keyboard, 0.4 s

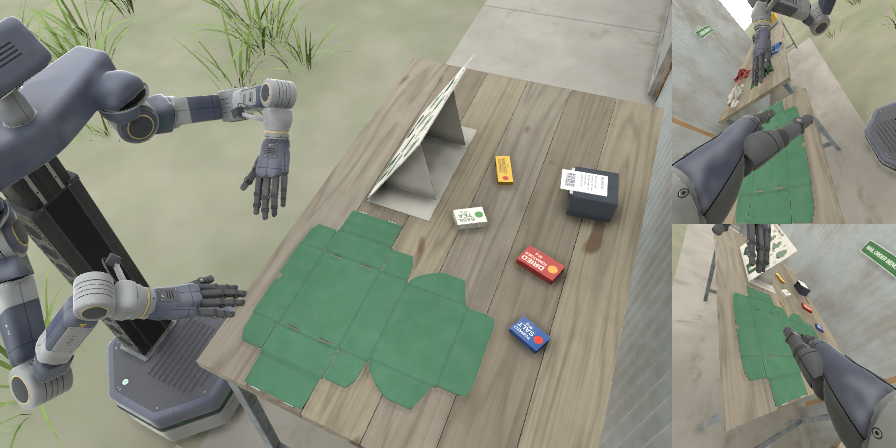R -373 927 551, 10 99 4, 91 -10 39, 28, tips 56 104 75, 26 141 101, 5 153 102, -18 145 98, -39 120 89. L -235 907 886, -1 100 -6, 20 6 98, 57, tips 81 -68 95, 26 -138 103, 4 -142 112, -16 -131 111, -33 -112 97. Base. Camera 1922, -7 76 64, 100 9 0

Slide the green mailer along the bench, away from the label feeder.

R> d1 f1 L> d1 f1 x27 thumb -11 -9 -4 middle 1 -3 -3 ring -1 -6 -6 little -2 -4 -5
